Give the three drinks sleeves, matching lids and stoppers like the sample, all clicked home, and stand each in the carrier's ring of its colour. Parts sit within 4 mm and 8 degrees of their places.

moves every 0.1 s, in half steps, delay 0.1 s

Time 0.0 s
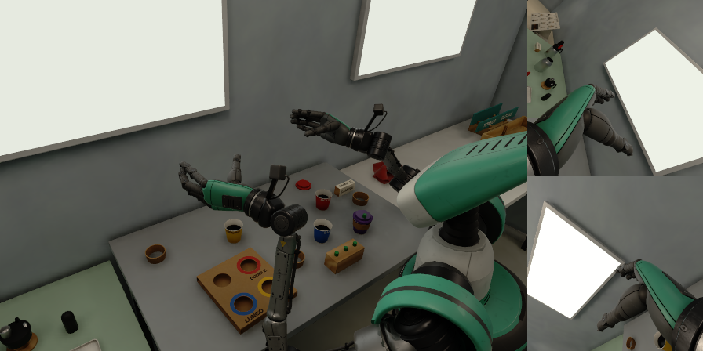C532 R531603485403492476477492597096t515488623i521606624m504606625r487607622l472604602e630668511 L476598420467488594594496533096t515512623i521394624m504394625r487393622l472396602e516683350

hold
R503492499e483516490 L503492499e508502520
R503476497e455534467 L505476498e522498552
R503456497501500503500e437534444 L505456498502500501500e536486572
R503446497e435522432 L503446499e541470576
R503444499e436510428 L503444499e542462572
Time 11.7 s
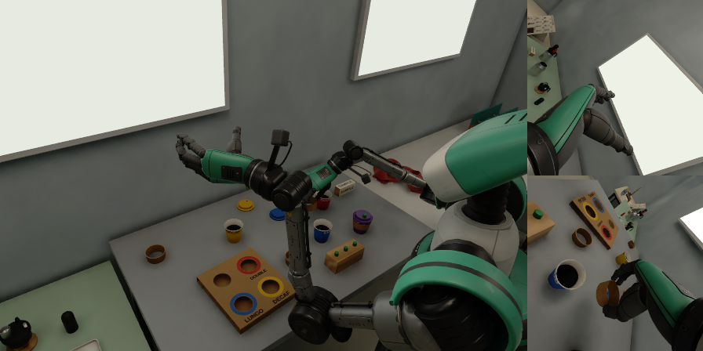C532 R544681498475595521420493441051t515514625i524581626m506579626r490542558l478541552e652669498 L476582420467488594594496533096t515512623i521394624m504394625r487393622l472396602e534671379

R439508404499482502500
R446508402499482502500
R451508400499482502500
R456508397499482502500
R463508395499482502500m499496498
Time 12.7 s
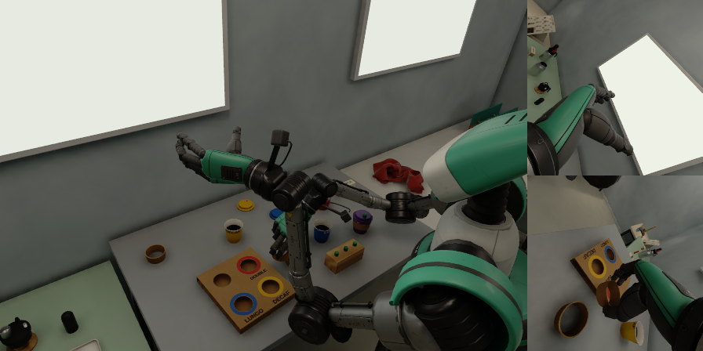C532 R520686444470594513442492419051t515514625i524581626m506579624r490542558l478541552e618678486 L476582420467488594594496533096t515512623i521394624m504394625r487393622l472396602e534671379

R482518407497488501500
R488520428497490501500e475514463
R493514459500494500500e487512476
hold
R500500500
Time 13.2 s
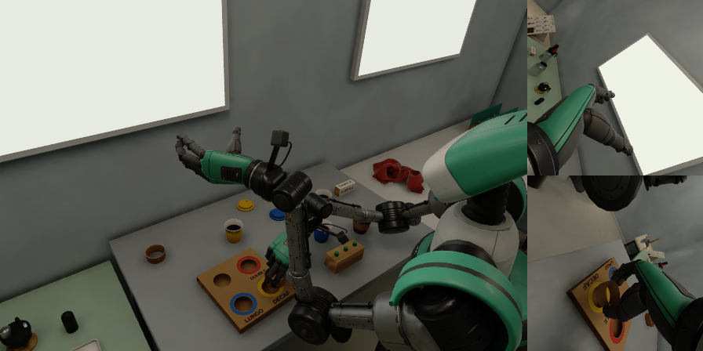C532 R516690426469594510449492414051t515514625i524581626m506578624r490542558l478541552e609681477 L476582420467488594594496533096t515512623i521394624m504394625r487393622l472396602e534671379

hold
hold
hold
R490516503
R483532505
R486534504
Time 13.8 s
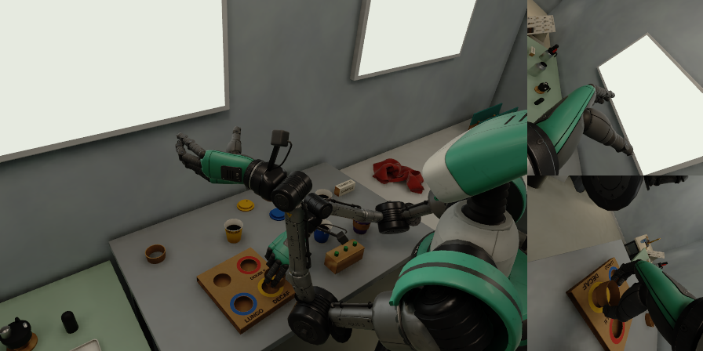C532 R515692426469594510449492415050t515514625i524581626m506578624r490542558l478541552e609681477 L476582420467488594594496533096t515512623i521394624m504394625r487393622l472396602e534671379

R496526501
R500514500
R502508501
R499508502500500500500
hold
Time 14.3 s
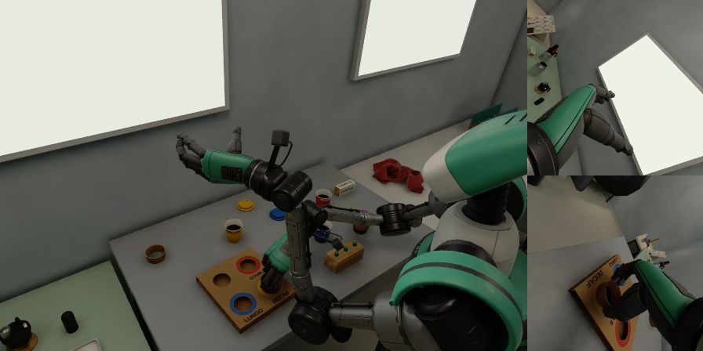C532 R513697426468594510449492415051t515514625i524581626m505579624r490542558l478541552e610682476 L476582420467488594594496533096t515512623i521394624m504394625r487393622l472396602e534671379

R499506502
hold
hold
R500502500t500505500i500499500m501498500
R500500500t501500500i500501500m500499500
Rt500499500m500501500
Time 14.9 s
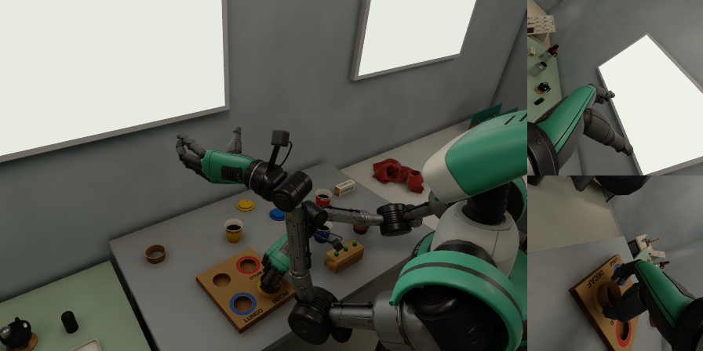C532 R513697426468594510449491415053t515513625i524581626m505579624r490542558l478541552e610682476 L476582420467488594594496533096t515512623i521394624m504394625r487393622l472396602e534671379

Rt500498500i500501500m500502500
R500498500t500498500i500502500m500503500
R502490501t500497500i500503500m500503500
R502466501t500492500i500508500m500509501r500499502l500499502
R504446506t500488500i500513500m500514501r500498504l500499504
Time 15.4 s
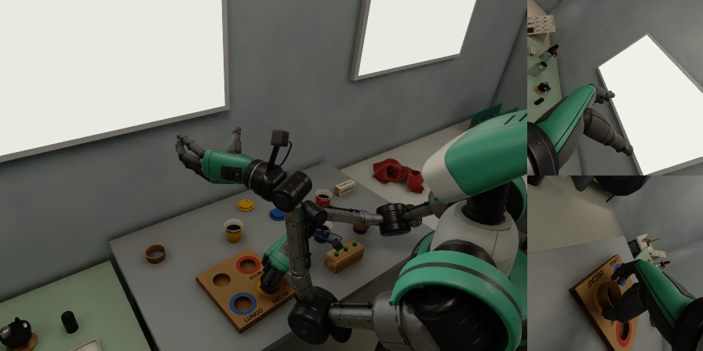C532 R513697426468594510449492415059t515509625i524584626m505582624r490542558l478541552e610682476 L476582420467488594594496533096t515512623i521394624m504394625r487393622l472396602e534671379

R523446530499496502500t500488500i500512500m501514501r500497504l500499503
R546462557499494502500r500498503
R560482575500492500500r500500502l500500502
R567498579501492498500r500500502
R567510579501492498500r500500502
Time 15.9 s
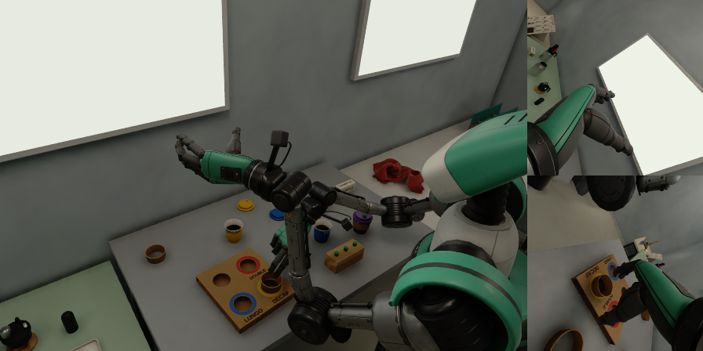C532 R521686436467594509452491413088t515496625i524598626m506598625r490539563l478540556e615679484 L476582420467488594594496533096t515512623i521394624m504394625r487393622l472396602e534671379

R564516576501492498500r500500502l501500502
R555522566499492497500
R543524552r500501501
R524518528501498498500r500501501l500499501
hold
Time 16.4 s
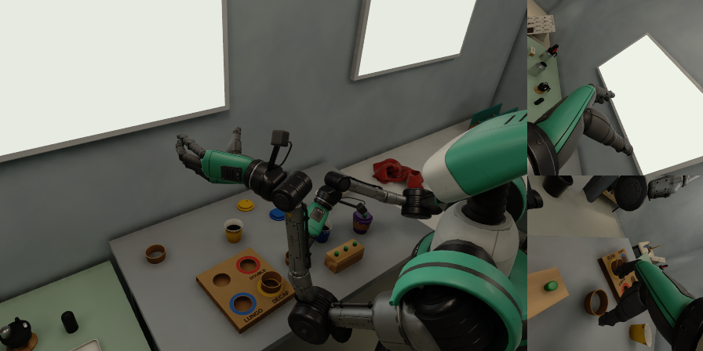C532 R537690454467594506457491410088t515495625i524598626m506598625r490540565l479540559e635677492 L476582420467488594594496533096t515512623i521394624m504394625r487393622l472396602e534671379

R500500500
R498500499500500500500
R500500500
hold
hold
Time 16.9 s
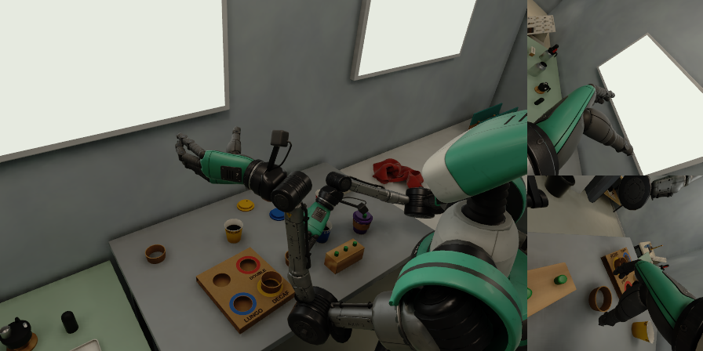C532 R538691455467594506458491410088t515495625i524598626m506598625r490540566l478539560e636677492 L476582420467488594594496533096t515512623i521394624m504394625r487393622l472396602e534671379

hold
R483522505t500502500i500499500m500498500
R468546508t500507500i500493500m500492500
R470554506t500511500i500490500m500488500
R482548504t500510500i500490500m500488500
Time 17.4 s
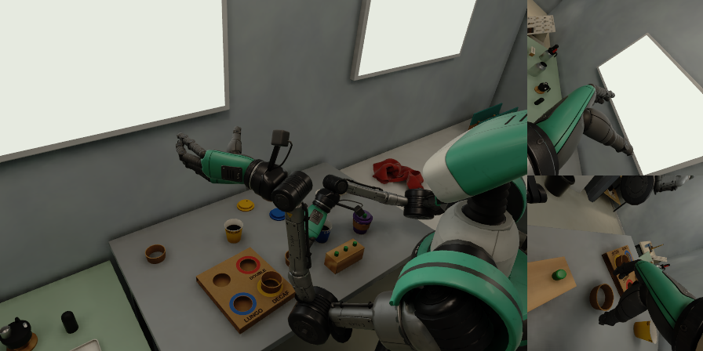C532 R534696456467594506458491410083t515498625i524596626m506595625r490540566l478539560e635678491 L476582420467488594594496533096t515512623i521394624m504394625r487393622l472396602e534671379

R493536502t500509500i500490500m500488500e503514486
R498526499t500509500i500490500m500495500
R501514498t500508500i500497500m500495500
Rt500496500m500500499
Rt500500499i499499499m500497499
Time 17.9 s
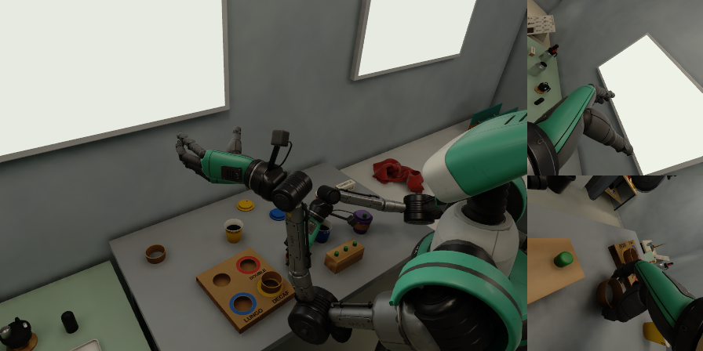C532 R532705456467594506458491410056t515510625i524582626m506582626r490540566l478539560e635681489 L476582420467488594594496533096t515512623i521394624m504394625r487393622l472396602e534671379

Rt500504499i499497499m500496499r500500497l501500497
R502500501t500507500i500497500m500496500
Rt500507500i500496500m500495500r500500497
Rt500507500i500495500m500494500r500500497l501501497
hold
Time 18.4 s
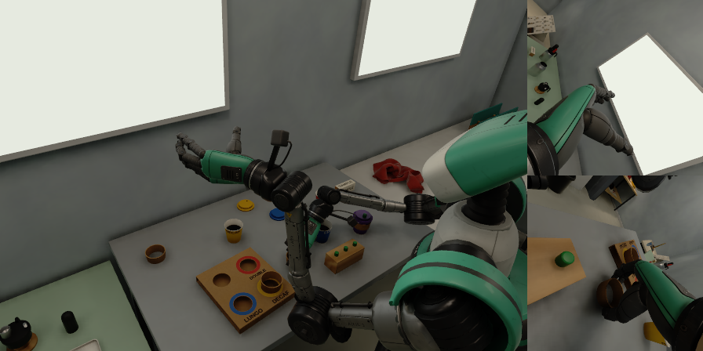C532 R532705456467594506458491410055t515510625i524580625m506580625r490540563l479539557e635681489 L476582420467488594594496533096t515512623i521394624m504394625r487393622l472396602e534671379

Rr500500497
Rt501507500m500496499r500500497l500501498
R500496500
R498474499500498500500
R494448494500494500500r500501499l500501499
R482426479500490500500
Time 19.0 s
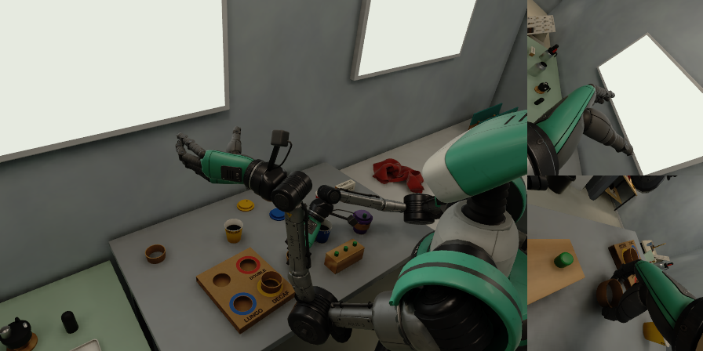C532 R532703456467594506458492410053t515510625i524578625m506578625r490540559l479541553e634680489 L476582420467488594594496533096t515512623i521394624m504394625r487393622l472396602e534671379

R469420461500488500500t500508499i500496499m500496499
R455432441500486500500r499501499
R443450427500486500500
R438470418500486500500
R436484418500484500500
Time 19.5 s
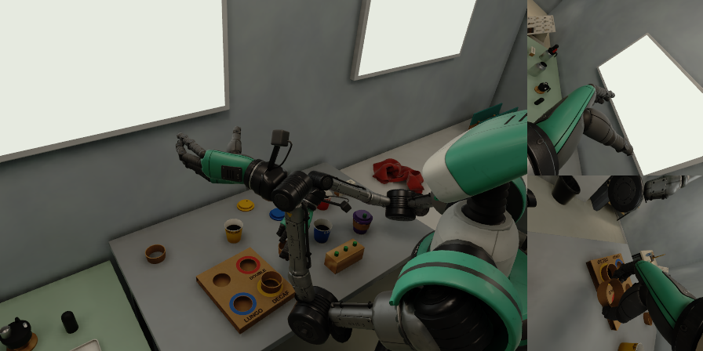C532 R523686445467594503468491406051t515512624i524578625m506578625r490542557l479541552e616676487 L476582420467488594594496533096t515512623i521394624m504394625r487393622l472396602e534671379

R435494415499484502500
R435502413499486502500e425468460
R435510415499486502500e432466459
R437518420499486502500
R449532435499488502500
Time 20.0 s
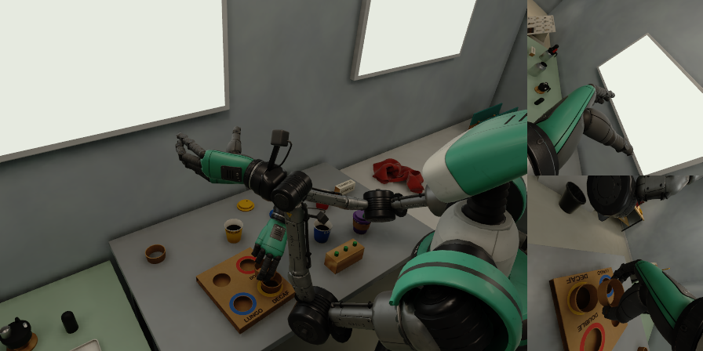C532 R505685423467594498481492402051t515512624i524578625m506578625r490542557l478542552e595669476 L476582420467488594594496533096t515512623i521394624m504394625r487393622l472396602e534671379

R466540454499492502500
R483528477
hold
hold
hold
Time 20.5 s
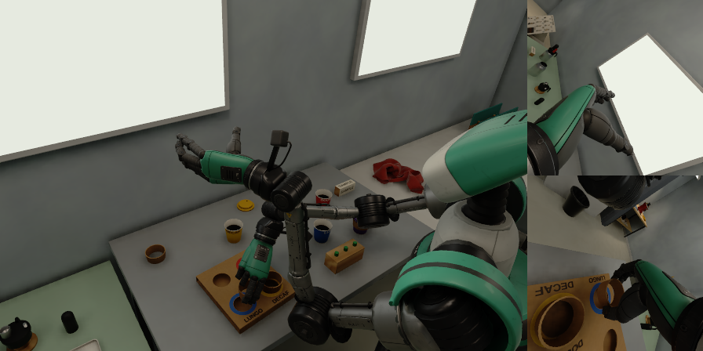C532 R497691412467594496488492401051t515512624i524578625m506577625r490542557l478542552e588668468 L476582420467488594594496533096t515512623i521394624m504394625r487393622l472396602e534671379

R500500500
hold
hold
hold
R484518498
R470536496e484488486
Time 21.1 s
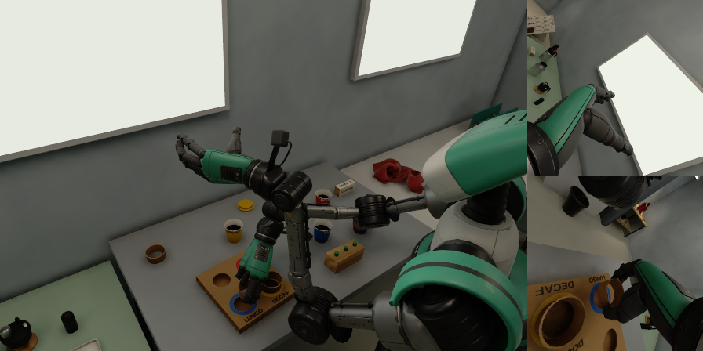C532 R497692412467594496488491401051t515512624i524578625m506577625r490542557l478542552e588668468 L476582420467488594594496533096t515512623i521394624m504394625r487393622l472396602e534671379

R476538496e486488493
R490528499e495494502
R500518500
R502508501
Rt499507499i499497500m500496499r500501500
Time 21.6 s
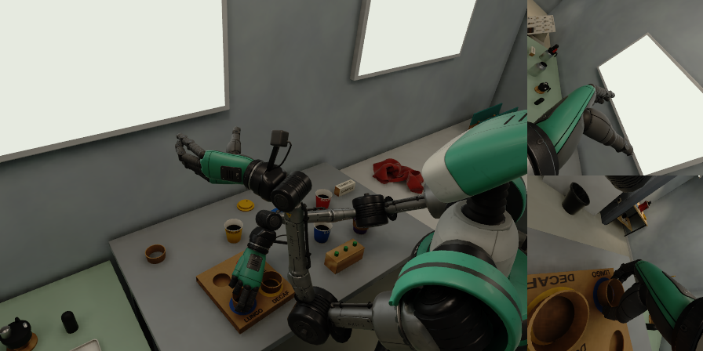C532 R493699412467594496488491401051t515512624i524578625m506577625r490542557l478542552e586666466 L476582420467488594594496533096t515512623i521394624m504394625r487393622l472396602e534671379

hold
hold
hold
Li501500500r500508501l500501501
Li502500500m501500500r500538496l502520507
Lm502500500r502563471l505552498
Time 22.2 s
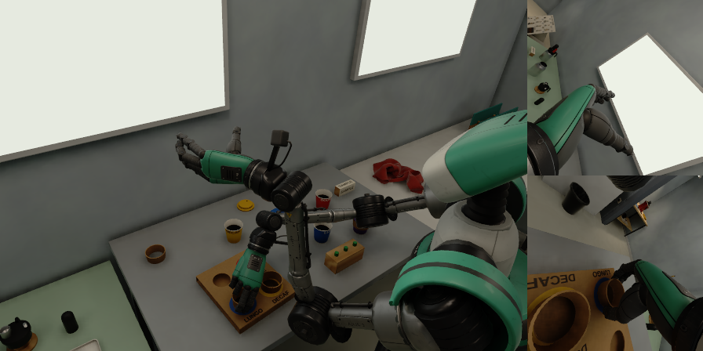C532 R493700412467594496488491401050t514512624i523578625m506577625r490542558l478542552e586666466 L476582420467488594594496533096t515512623i521394624m504394625r487395622l472396602e534671379

Li502500500r502553450l507562471
Lr502526452l505541452
Lr501504473
Ll500500483
hold
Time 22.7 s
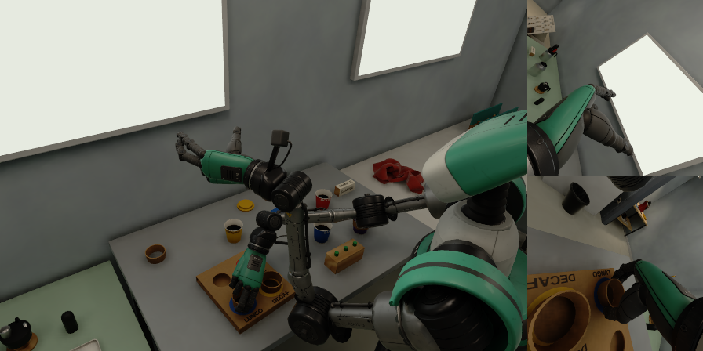C532 R493700412467594496488491401050t514512624i523578625m506577625r490542558l478542552e586666466 L476582420467488594594496533096t515512623i524395624m506394625r490460569l479462565e534671379

R500498500t500503500i500498500m500498500 Lr500500499l501500498
R500496500t500499500i500500501m500500501
Ri500501500m500501500 Ll500499499
Rt500499500i500502500m500502500
R500496500t500498500i500503499m500502499
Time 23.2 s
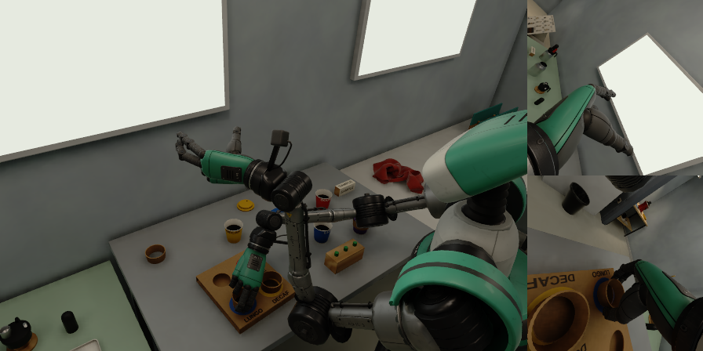C532 R493699412467594496488491401053t514511624i523578625m506578625r490542558l478542552e586666466 L476582420467488594594496533096t515512623i524395624m506394625r490460566l479461560e534671379

R500494500t500497500i500503500m500503500
R500478500t500492500i500509500m500509500r500499502l500499502
R500454500500502500500t501489500i500513500m500514500r500498504
R503440510496510499500t501492500i500511500r500499503l501498503
R508444524492522499500m500506500r500498504l501498503
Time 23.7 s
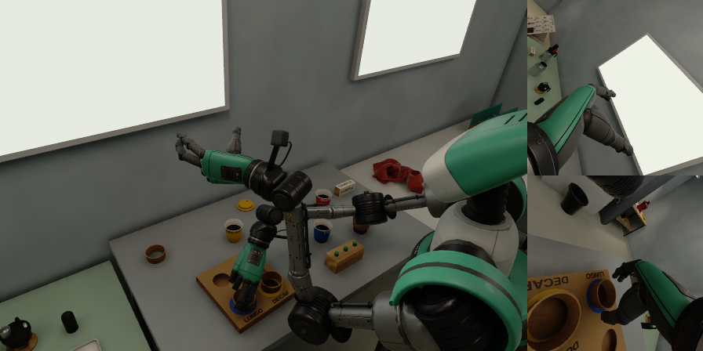C532 R493693412467594496487491401075t515501624i523591625m506591625r490541560l478540554e585665467 L476582420467488594594496533096t515512623i524395624m506394625r490460566l478461560e534671379

R513452536489532500500l500500502
R512462543489536500500r500499503l500500502
R514470543489536500500r500500502l500500502
R512474543489536500500
R512474543489536500500r500501502l500500502
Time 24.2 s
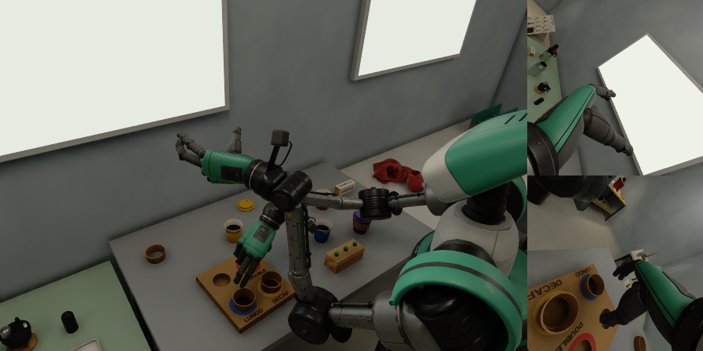C532 R496682422465594497459482411080t515499624i524594625m506594625r490539565l478539558e592667475 L476582420467488594594496533096t515512623i524395624m506394625r490460566l478461560e534671379

R514474543489536500500
R514476545487536500500l501500501
R515478548488536498500
R514482550490536499500
R516488550490534499500
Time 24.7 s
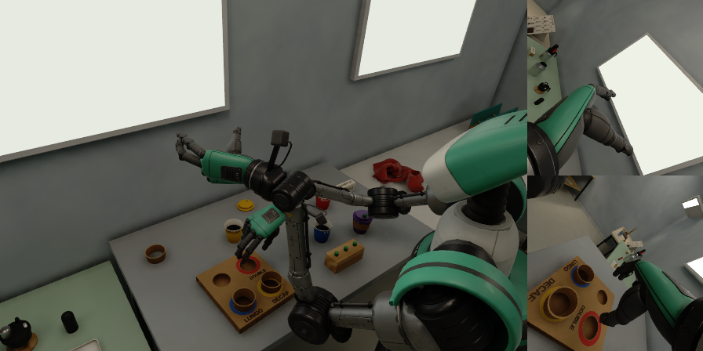C532 R500676434465594499432474431080t515499624i524594625m506594625r490540566l479539559e601670482 L476582420467488594594496533096t515512623i524395624m506394625r490460566l478461560e534671379

R512494538492526499500
R506498519
R501498504500504500500
R500498500
hold
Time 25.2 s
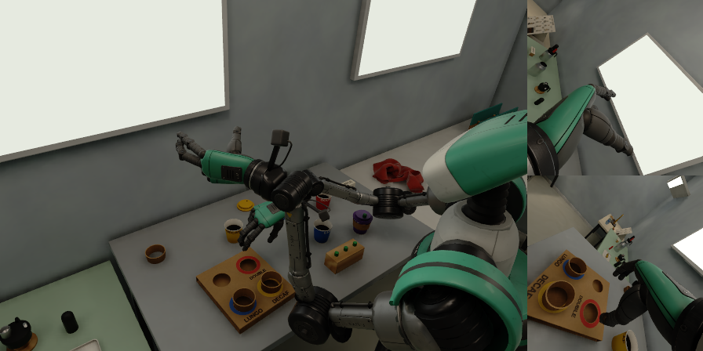C532 R502675440465594500423471444080t515499624i524594625m506594625r490540566l479539559e606672485 L476582420467488594594496533096t515512623i524395624m506394625r490460566l478461560e534671379

B501503498
B505513493
B511526485
B516539477
B520549472
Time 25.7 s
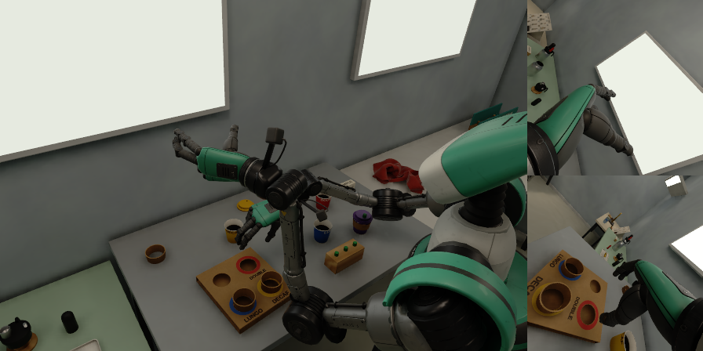C532 R499674440464593501421470446080t515499624i524594625m506594625r490540566l479539559e604672482 L472581421470488595595497530096t515512623i524395624m506394625r490460566l478461560e530671377

B523556468
B525558467
B524555468
R501500503 B521549471
B516540476
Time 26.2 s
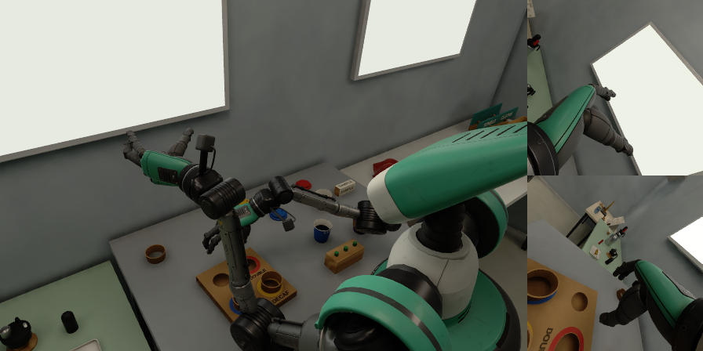C532 R477675436466594505415471455080t515499624i524594625m506594625r490540566l479539559e589672466 L448582419481487597598496519096t515512623i524395624m506394625r490460566l478461560e504671371

B511528484
B506514492
hold
hold
hold
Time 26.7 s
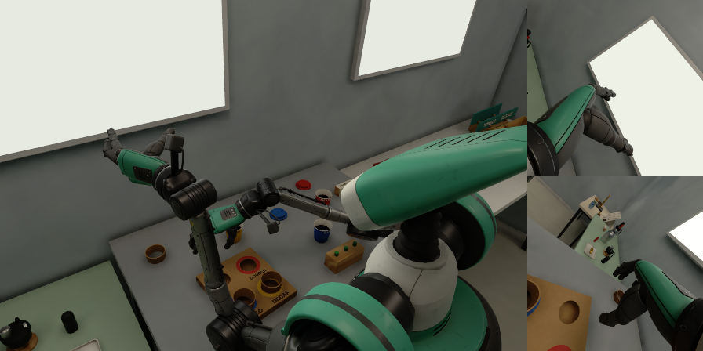C532 R471675435466594506414471459080t515499624i524594625m506594625r490540566l479539559e582672460 L441582420485488598599496515096t515512623i524395624m506394625r490460566l478461560e491671369

hold
hold
hold
hold
hold
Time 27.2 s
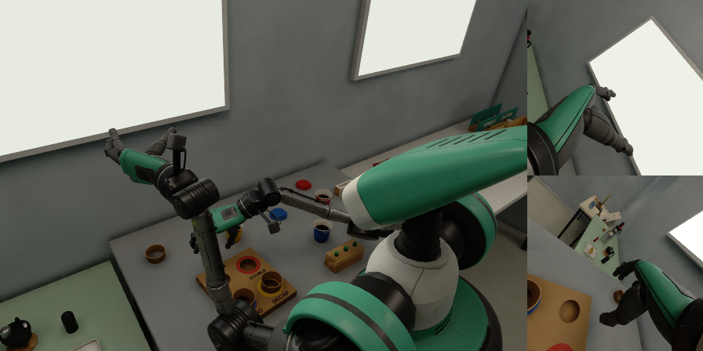C532 R471675435466594506414471459080t515499624i524594625m506594625r490540566l479539559e582672460 L441582420485488598599496515096t515512623i524395624m506394625r490460566l478461560e492671369

hold
hold
R515488518500506500500 L492526510491502501500t500496501i500507501m500504500e484512469
R534478542500512500500 L486556522482504502500t500495501m500505500e468522434
R551478565500518500500 L479580535473506503500m500505500e457522406
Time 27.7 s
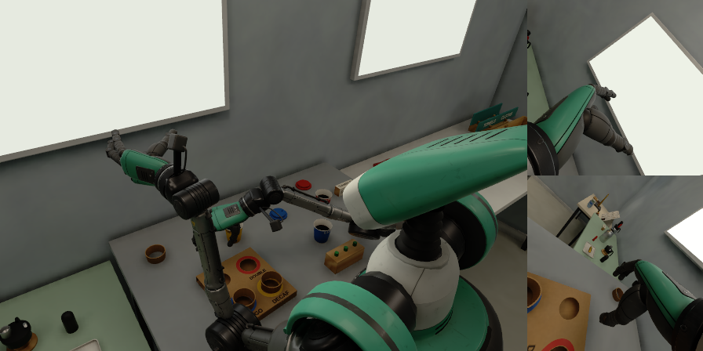C532 R473673438466594507413471461080t515499624i524594625m506594625r490540566l479539559e583672461 L441585421486492599599497514096t515510624i524399625m506396625r490460566l478461560e491672367

R562486577500522500500 L480590539469508504500t500497501m500501500e463516413
R568494584500524500500 L477596541465508502500t500489502i500505501m500504500r500500499l501500499e487514448
R569498586499524497500 L476596543463508504500t500497500i499500500m500502500l501500500e500512477
R566498587499526497500 L478592543461508503500t500493501i500503500m500504500l500500499e498504482
R567502586501526498500 L476592543461508503500t500504499i500498499m500501500l500500501
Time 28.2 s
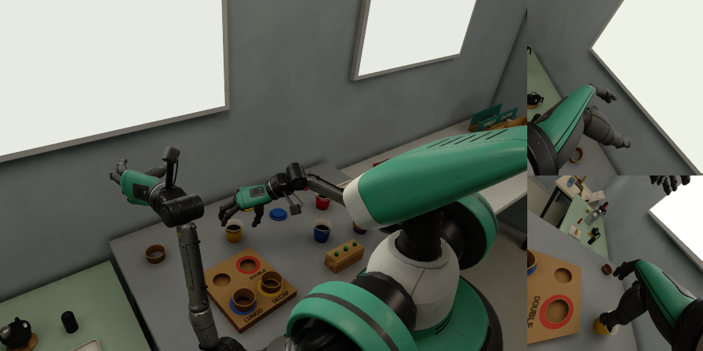C532 R490670459468594513406471480080t515499624i524594625m506594625r490540566l479539559e600671466 L435610432492520598600504508084t515501625i523404626m506401625r490460566l479461559e484677351

R566502583500526500500 L477590541463508504500l500500501
R566502583500526500500 L478590539463508504500r500500501
R567504586501526498500 L480588538462508506500i500499500
R567506586499526497500 L480590538460508505500l500500499
R565508585498524499500 L481590536463508504500
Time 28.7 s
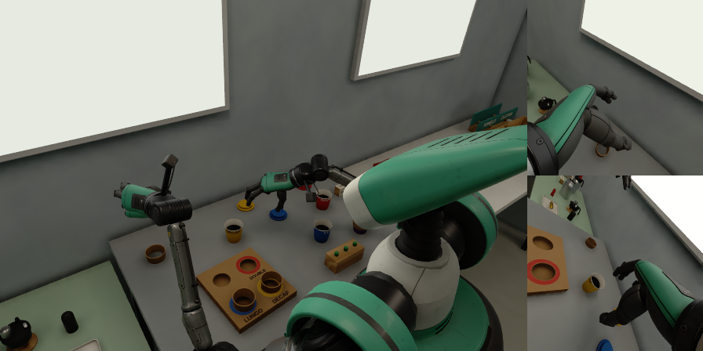C532 R508671481472594520404471502080t515499624i524594625m506594625r490540566l479539559e619668468 L430635442497552585600509498087t515504625i524402625m506402625r490460566l479461560e482676348

R564508582500524500500 L482592534463506504500
R557512571501520498500 L484594533463506504500
R546516557501516498500 L487596531463508504500e490484511
R525512532 L486600527463508504500
R509506512 L487604525463508504500
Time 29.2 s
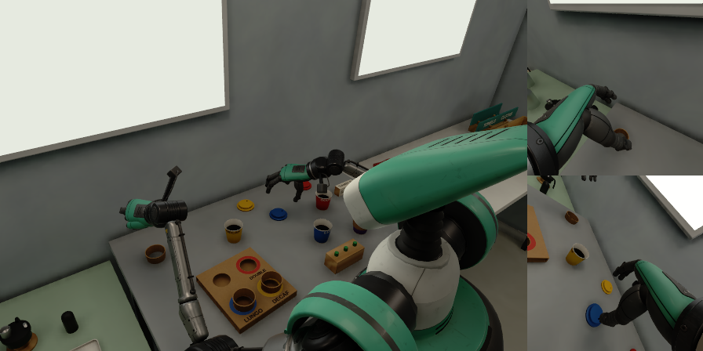C532 R523674499476594524406472519080t515499624i524594625m506594625r490540566l479539559e634663467 L426662451500578563599510488087t515504625i524402625m506402625r490460566l478461559e480672350

R500500500 L490606522466506507500
L494604517469506508500
L498592512473506505500
L499574508475504499500
L499544504484502498500
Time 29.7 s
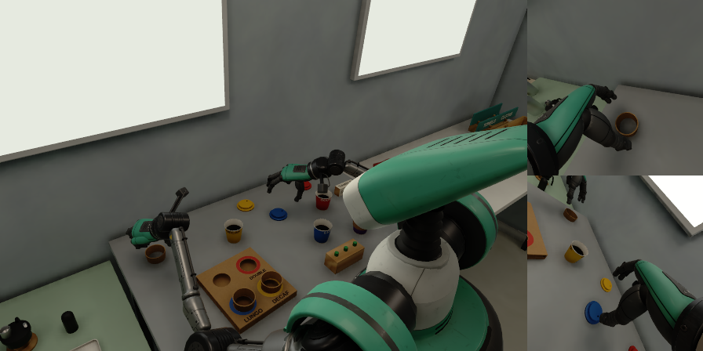C532 R523675500477594525406472519080t515499624i524594625m506594625r490540566l479539559e635663467 L423688455499592538597510479087t515504625i524402625m506402625r490460566l478461559e481671355

hold
hold
hold
hold
hold
L494522511t500498500i500504500m500503500
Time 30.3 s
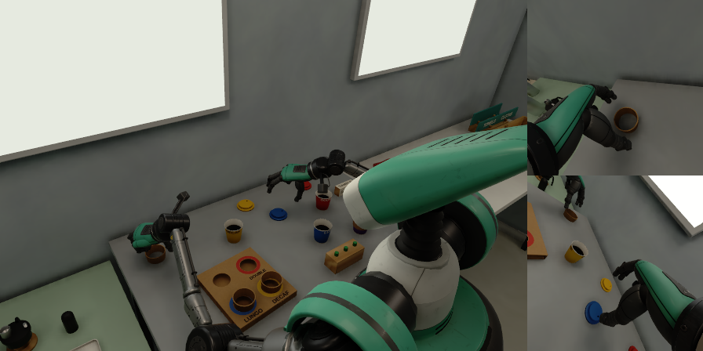C532 R523675500477594525406472519080t515499624i524594625m506594625r490540566l479539559e635663467 L423692455500594533597508478087t515504625i524402625m506402625r490460566l478461559e482670357

L487542519t500492500i500509500m500508500
L489548519t500489500i500513500m500512500
L493540513t500489500i500513500m501512500
L498532506t500490500i500511500m501512500
L500524500t500490500i500505500m500505500
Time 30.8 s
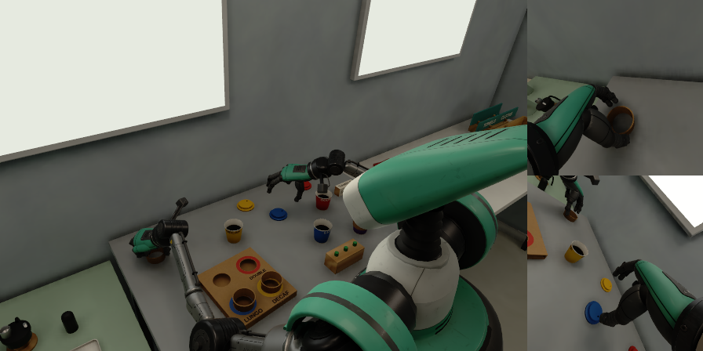C532 R523675500477594525406472519080t515499624i524594625m506594625r490540566l479539559e635663467 L421701458500594533597508478064t515494625i524415625m506414625r490460566l478461559e483670360

L501514498t500502500i500500501m500505500
Lt500498500i500502500m500500499r500500499
Lt500496500i499505500m500502500r500500497l501500497
hold
Lt500493500i500505500m500503500r500500497
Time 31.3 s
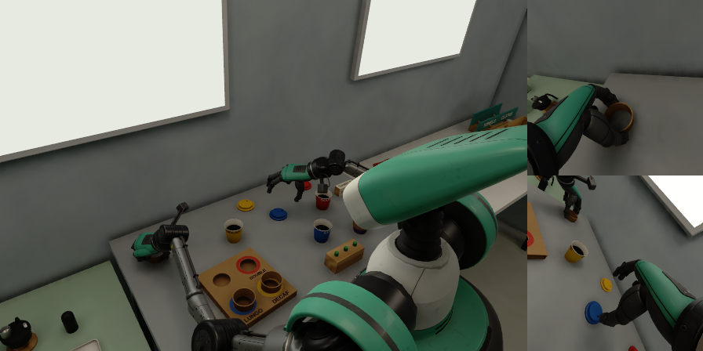C532 R523675500477594525406472519080t515499624i524594625m506594625r490540566l479539559e635663467 L421704458500594533597508478056t515491625i524419626m506420625r490460565l479461559e484670360

Lm500503499r500500497l501500498
Lt501493499m500503499r500500497l500500498
Lr500500497l500500498
Lt501493499i499505499r500499497l500499498
hold
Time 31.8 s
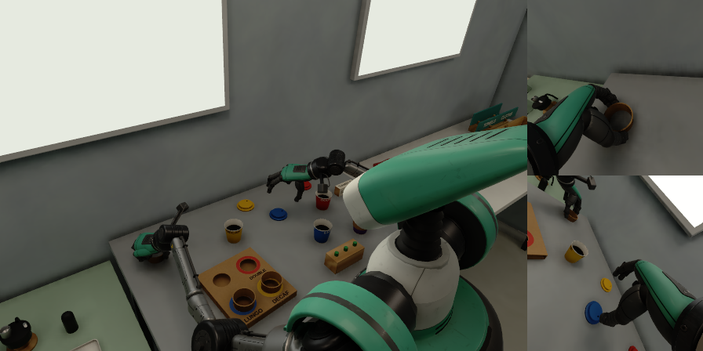C532 R523675500477594525406472519080t515499624i524594625m506594625r490540566l479539559e635663467 L421704458500594533597508478053t515489624i524420626m506422625r490460561l479461555e484670360

L503496499
L516484497m500503500r500499499l500499499
L534468495500502500500
L561464490e502520471
L586468486500504500500r499499499
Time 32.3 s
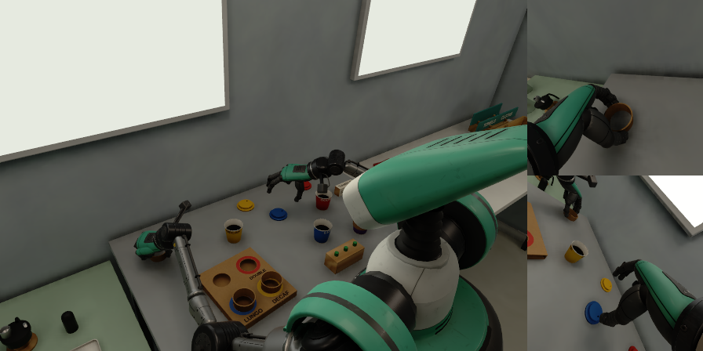C532 R523675500477594524406472519080t515499624i524594625m506594625r490540566l479539559e635663467 L424701458500594533597508477052t515489624i524421625m506422625r490459558l478459553e484672359

L600476482500504500500
L602478483501504498500
L602482483501504498500
L603482484498506499500
L604484482498506499500
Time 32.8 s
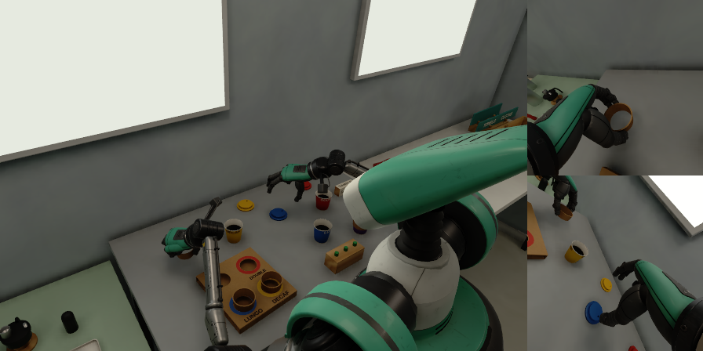C532 R523675500477594524406472519080t515499624i524594625m506594625r490540566l479539559e635663467 L448694453501594534596509475052t515489624i524421625m506423625r490458558l478459552e488680351

L606486483e520520486
L604488482501504498500
L603488484501506498500
L603490484498506499500
L602492483498504499500
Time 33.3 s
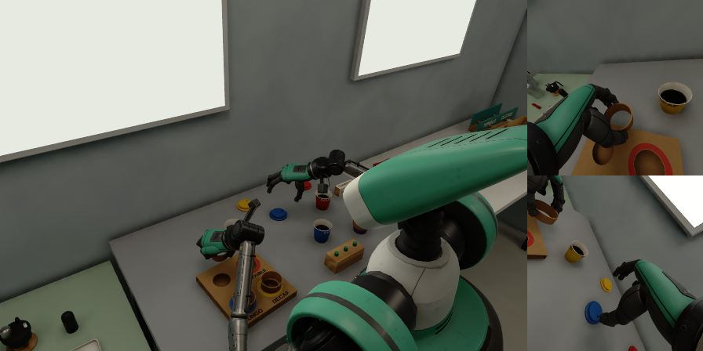C532 R523675500477594525406472519080t515499624i524594625m506594625r490540566l479539559e635663467 L475691448502594534595509471051t515489624i523421625m506423625r490458558l478459552e495686347

L590498485
L572504489500502500500
L541506493
L514504496499502497500t499494500
hold
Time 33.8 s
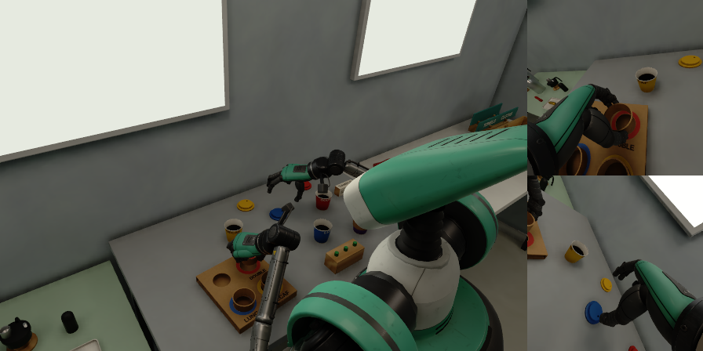C532 R523675500477594524406472519080t515499624i524594625m506594625r490540566l479539559e635663467 L495691445502594534594509468051t515489624i523421625m506423625r490458558l478459552e501690347

hold
hold
L502498501
hold
hold
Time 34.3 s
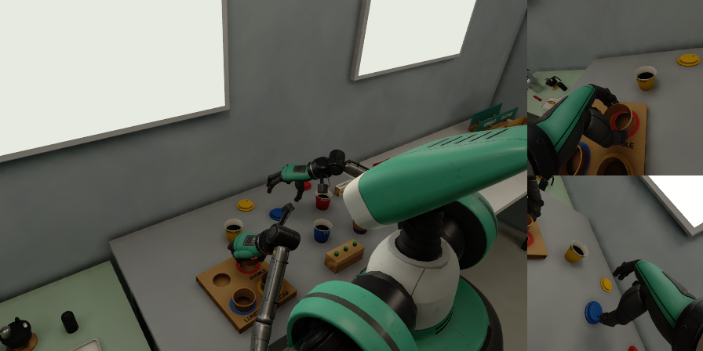C532 R523675500477594525406472519080t515499624i524594625m506594625r490540566l479539559e635663467 L496691445504594533594508468051t514489624i523422625m506423625r490458558l478459552e501690347

L493518508
L489534513t502494500i500503500e496500492
L492538510e495502490
L499526504
L500518500
